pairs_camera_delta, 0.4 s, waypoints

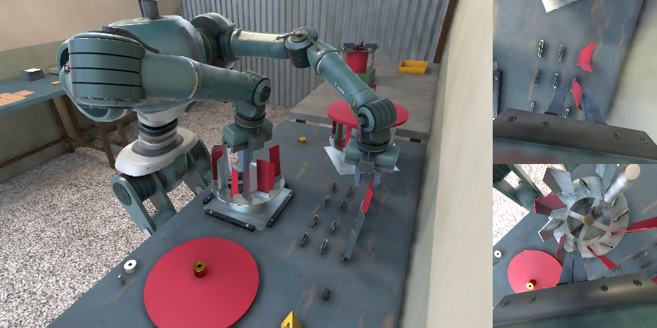R -4 2 738, -8 76 65, 82 -32 47, 0. L 312 49 762, 17 73 66, 86 22 -46, 31. Base. Camera 561, -6 -85 -52

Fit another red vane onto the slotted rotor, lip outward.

R: position x=+0 y=+3 z=+2 rotation rx=+0.0 ry=+0.0 rz=-0.1 grip=+1 | L: position x=+0 y=+4 z=+3 rotation rx=-0.1 ry=+0.1 rz=+0.0 | base forward=+0 left=+0 turn_left=+0.0
